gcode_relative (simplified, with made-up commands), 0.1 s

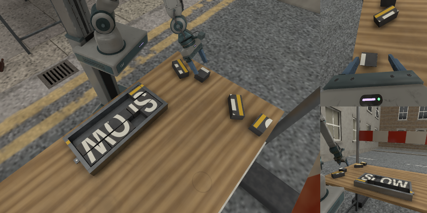R 573 58 94, 62 -7 -78, -11 -99 -1, 87. Base. Camera 715 -597 698, -28 48 -83, 88 48 -2

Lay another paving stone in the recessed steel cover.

G91 G1 X3.0 Y4.4 Z-7.2 A-0.2 B-0.1 C-2.0 S87.0
